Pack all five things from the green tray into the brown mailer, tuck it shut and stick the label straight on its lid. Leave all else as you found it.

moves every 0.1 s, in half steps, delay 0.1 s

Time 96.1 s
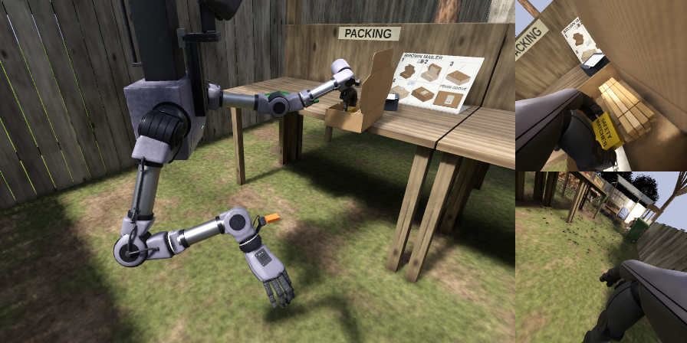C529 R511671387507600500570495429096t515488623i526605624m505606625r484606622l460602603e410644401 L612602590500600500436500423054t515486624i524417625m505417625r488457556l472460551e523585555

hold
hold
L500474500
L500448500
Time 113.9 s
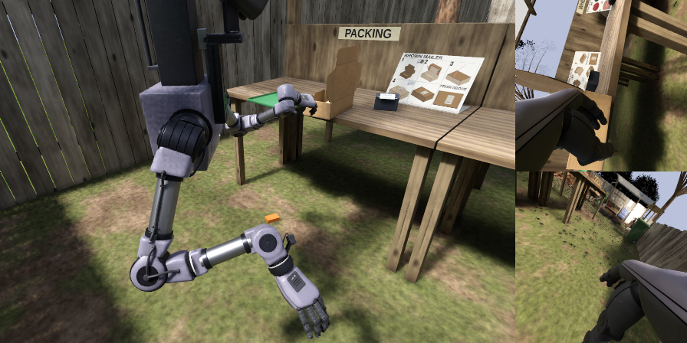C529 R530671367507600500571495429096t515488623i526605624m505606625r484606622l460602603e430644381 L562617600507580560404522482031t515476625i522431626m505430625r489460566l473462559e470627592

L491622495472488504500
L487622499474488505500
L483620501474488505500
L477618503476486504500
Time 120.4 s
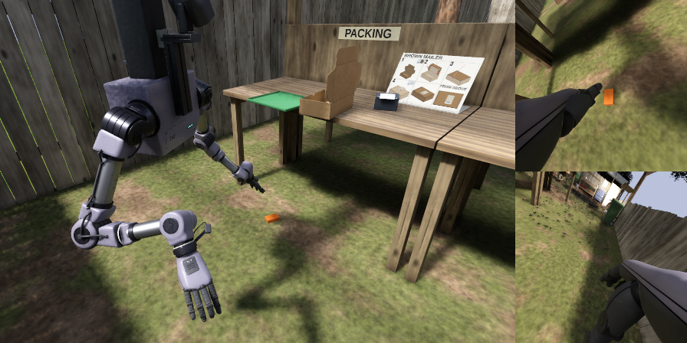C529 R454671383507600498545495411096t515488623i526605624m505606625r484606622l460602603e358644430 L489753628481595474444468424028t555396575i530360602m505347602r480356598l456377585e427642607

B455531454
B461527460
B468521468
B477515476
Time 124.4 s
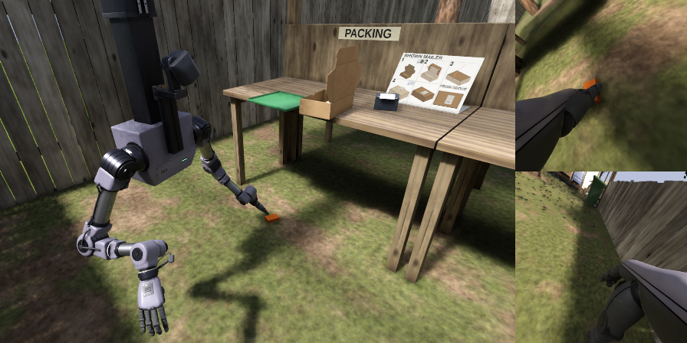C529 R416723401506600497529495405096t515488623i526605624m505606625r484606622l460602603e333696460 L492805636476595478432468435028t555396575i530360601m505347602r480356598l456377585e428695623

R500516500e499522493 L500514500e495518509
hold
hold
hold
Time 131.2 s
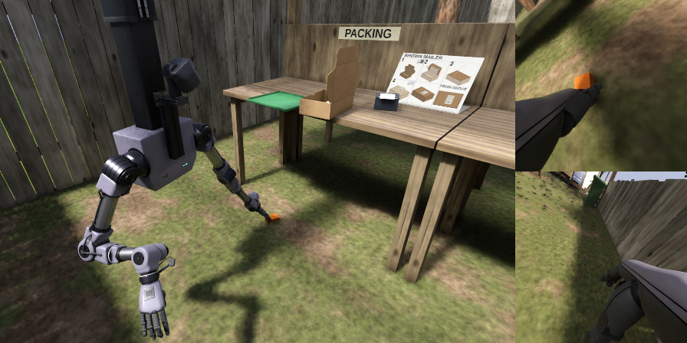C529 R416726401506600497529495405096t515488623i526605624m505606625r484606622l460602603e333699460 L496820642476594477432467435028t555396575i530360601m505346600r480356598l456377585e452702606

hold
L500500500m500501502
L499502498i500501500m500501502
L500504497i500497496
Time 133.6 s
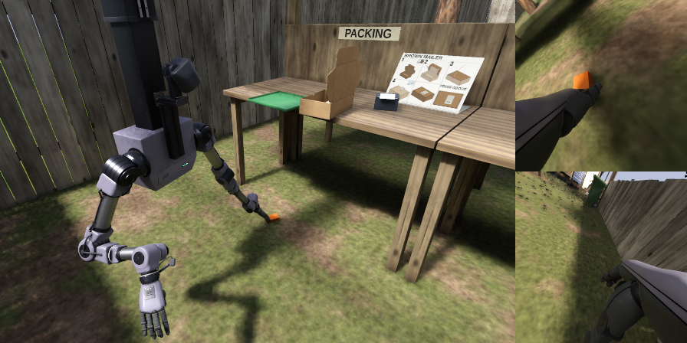C529 R416726401506600497529495405096t515488623i526605624m505606625r484606622l460602603e333699460 L495821641477595478431468435029t555396575i530359601m505344599r480356598l456377585e448703607

L492502494i500501500m500508509
L491504492i500497496
L490504490m500508509
L488504489m500508509
L487504487m500509509
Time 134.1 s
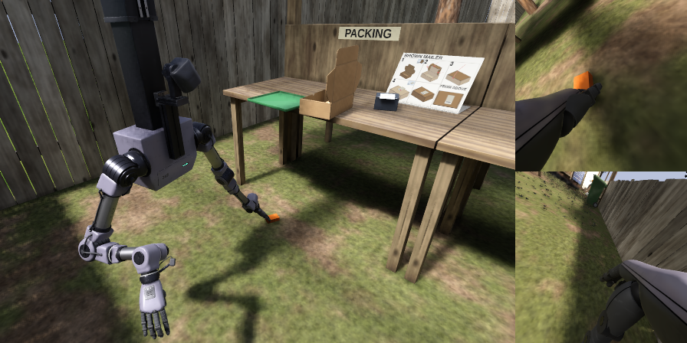C529 R416726401506600497529495405096t515488623i526605624m505606625r484606622l460602603e333699460 L495821641477595478431468435029t555396575i530360601m505345600r480356598l456377585e447703607

L487504487i500501500m500509510
L487506487i500497496m500509510
L487506487m500509510
L487504487
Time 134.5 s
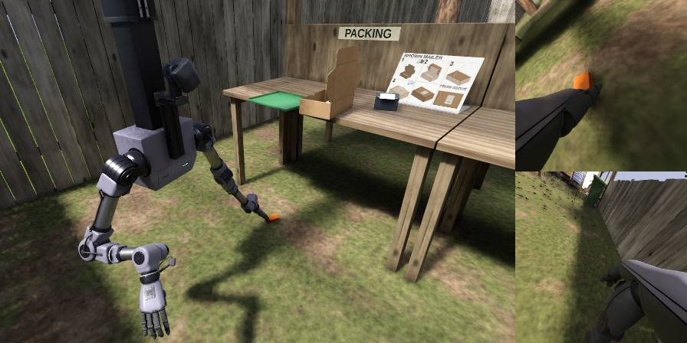C529 R416726401506600497529495405096t515488623i526605624m505606625r484606622l460602603e333699460 L494821640477595479431469435028t555396575i530361602m505345600r480356598l456377585e446703607

L486504486m500510511
Lm500511511
L485506489i500501500
hold
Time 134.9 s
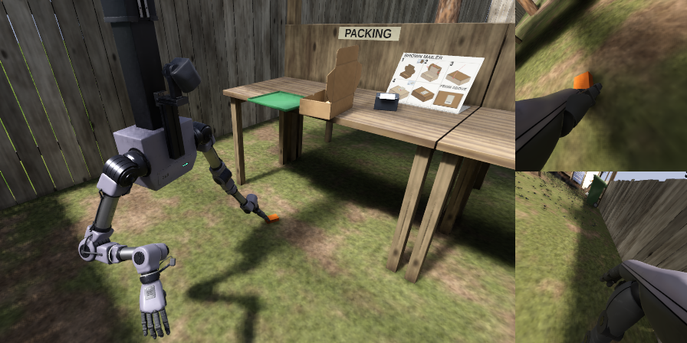C529 R416726401506600497529495405096t515488623i526605624m505606625r484606622l460602603e333699460 L494821640478595479430469435029t555396575i530359600m505345601r480356598l456377585e445703608

Li500497496
hold
Lm500511511
hold
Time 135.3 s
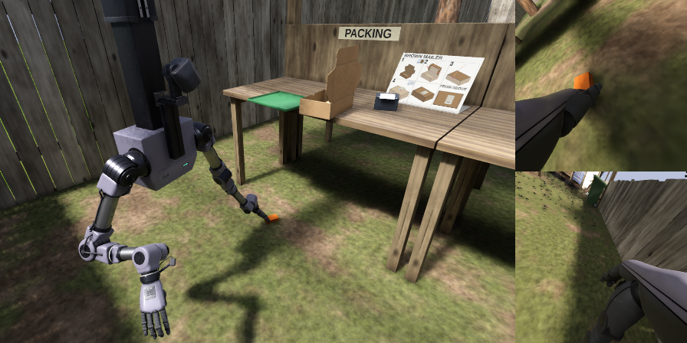C529 R416726401506600497529495405096t515488623i526605624m505606625r484606622l460602603e333699460 L494821640478595479430469435028t555396575i530360601m505346601r480356598l456377585e444703608

hold
L487504487
L486504486m500512511
L483506486
L482506484m500511511
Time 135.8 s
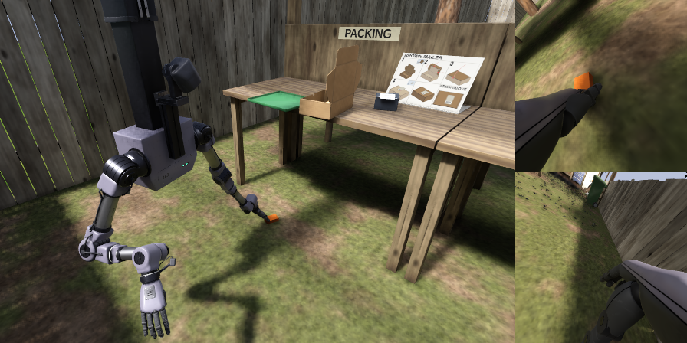C529 R416726401506600497529495405096t515488623i526605624m505606625r484606622l460602603e333699460 L494821639478595479430469435028t555396575i530360601m505347602r480356598l456377585e443703608

L480504482m500512512
L480504482
L480506482m500510510
L479506481
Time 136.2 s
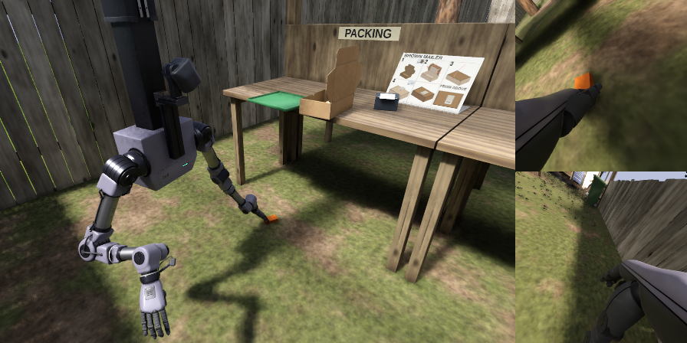C529 R416726401506600497529495405096t515488623i526605624m505606625r484606622l460602603e333699460 L492821638478595479430469435027t555396575i530360601m505348603r480356598l456377585e440703609

L478506479
L479506478
L478504479m500509509
L477504478
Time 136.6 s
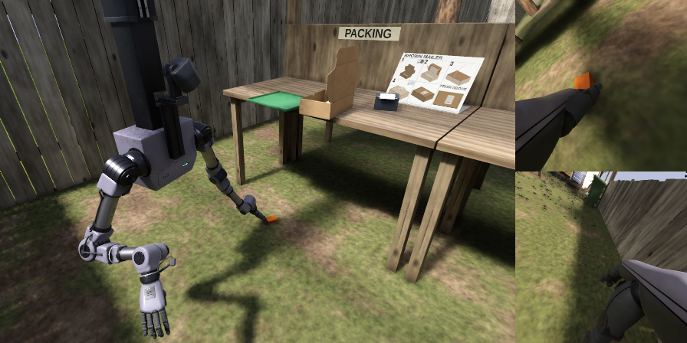C529 R416726401506600497529495405096t515488623i526605624m505606625r484606622l460602603e333699460 L490820635477595479430469435027t555396575i530360601m505348603r480356598l456377585e436703611

L477506475
L477506475495498507500
L476504473m500508508
L474504472494500505500
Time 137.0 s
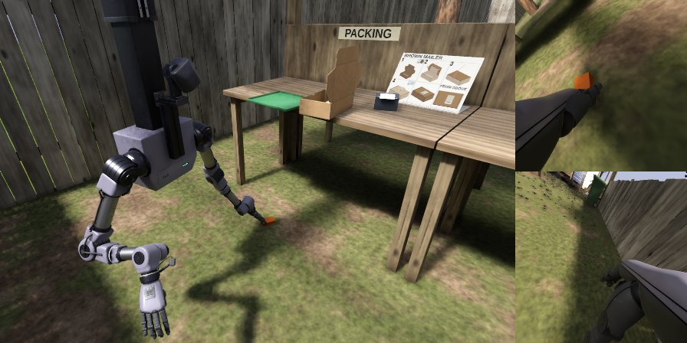C529 R416726401506600497529495405096t515488623i526605624m505606625r484606622l460602603e333699460 L487820632477595479431468435027t555396575i530360601m505348603r480356598l456377585e431703612

L472506469
L473506468
L472504463m500508508
L471504462494500505500
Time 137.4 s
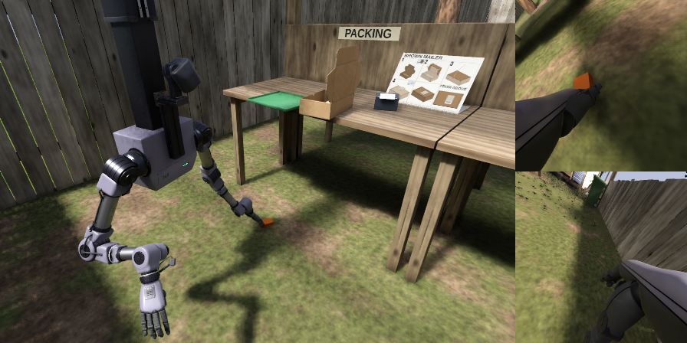C529 R416726401506600497529495405096t515488623i526605624m505606625r484606622l460602603e333699460 L483820627476595478431468435027t555396575i530360601m505348603r480356598l456377585e426703612

L470504460492500506500m500507507
L473502460m500507507
L471502459m500507507
L470504457494498505500
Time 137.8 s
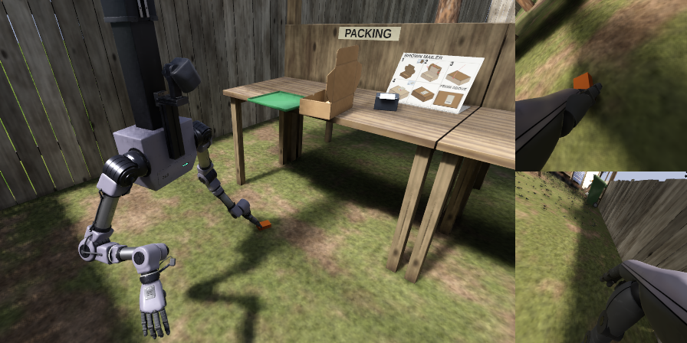C529 R416726401506600497529495405096t515488623i526605624m505606625r484606622l460602603e333699460 L479819620475594477431466436027t555396575i530360601m505348603r480356598l456377585e420703611

L472502456494498508500m500506506
L472502456
L472502453494500505500
L472502453494500505500m500506506
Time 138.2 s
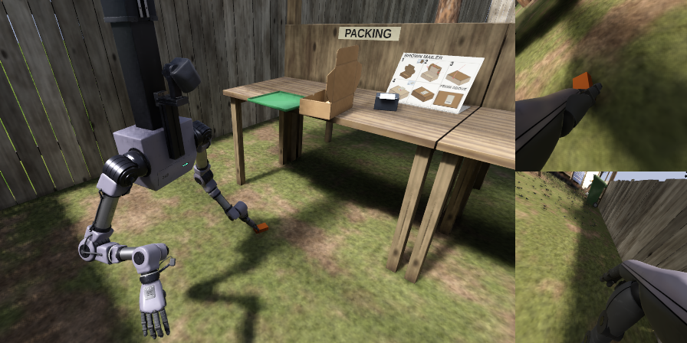C529 R416726401506600497529495405096t515488623i526605624m505606625r484606622l460602603e333699460 L474819612473593475433464436027t555396575i530360601m505348603r480356598l456377585e415704609

L469500450492500506500
L469500450492500506500
L472500450492500506500m500505506
L472500450
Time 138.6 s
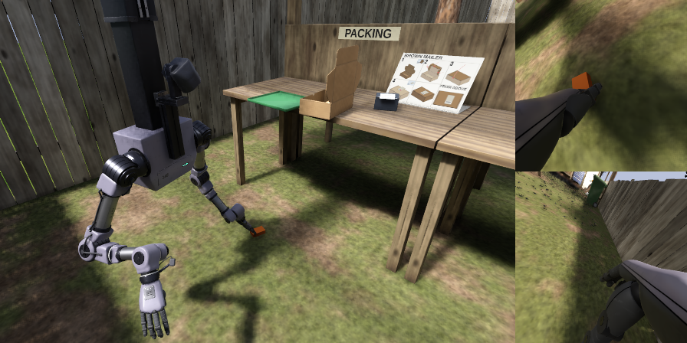C529 R416726401506600497529495405096t515488623i526605624m505606625r484606622l460602603e333699460 L469818603471592473433460437028t555396575i530360601m505347602r480356598l456377585e410704606

L472498448492500506500m500505506
L471498446m500504505
L473498445492500506500
L473498445494500508500m500504504
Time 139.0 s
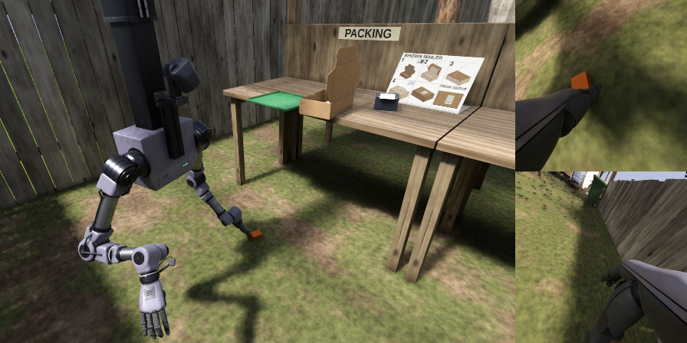C529 R416726401506600497529495405096t515488623i526605624m505606625r484606622l460602603e333699460 L463817592469590470435457438028t555396575i530360601m505347603r480356598l456377585e405704602

L473496445494500508500m500505505
L474496444492500506500m500505505
L473496442492500506500m500503502
L472496440492500506500
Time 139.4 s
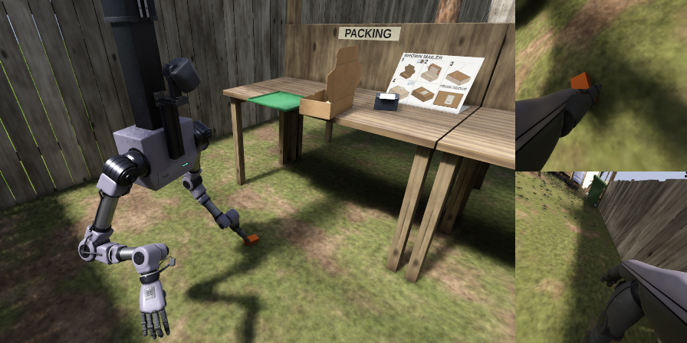C529 R416726401506600497529495405096t515488623i526605624m505606625r484606622l460602603e333699460 L459815581466588468436453439026t555396575i530360601m505351607r480356598l456377585e401704596

L470496439492500506500m500501500
L472494438492500506500m500500498
L474494444492500506500m500499497
L480494454495500507500m500498495
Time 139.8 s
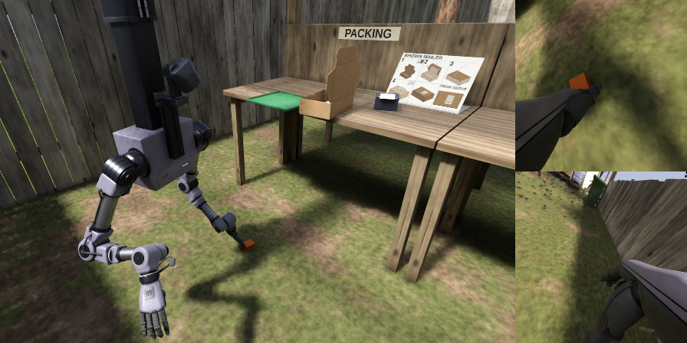C529 R416726401506600497529495405096t515488623i526605624m505606625r484606622l460602603e333699460 L453814569463586465438449441025t555396575i530360601m505352609r480356598l456377585e397704590

L485496466497500505500m500496494
L491498476497502503500
L495498488m500496496
L499498496498500501500m500499499
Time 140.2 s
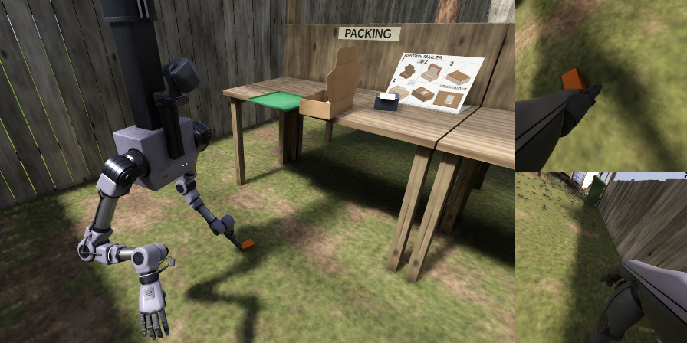C529 R416726401506600497529495405096t515488623i526605624m505606625r484606622l460602603e333699460 L450813563461585464438447442027t555396575i530360601m505348602r480356598l456377585e396704586

Lm500499500
hold
hold
L504482505
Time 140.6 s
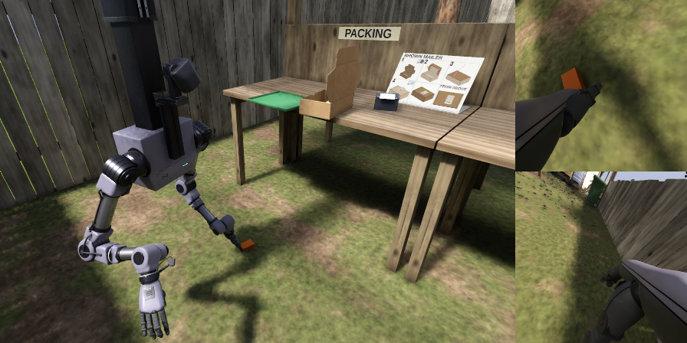C529 R416726401506600497529495405096t515488623i526605624m505606625r484606622l460602603e333699460 L450813563461584463439446442028t555396575i530360601m505347602r480356598l456377585e396704586

L512458511
L514452517494514499500
L510462518490532500500
L504480515486542499500
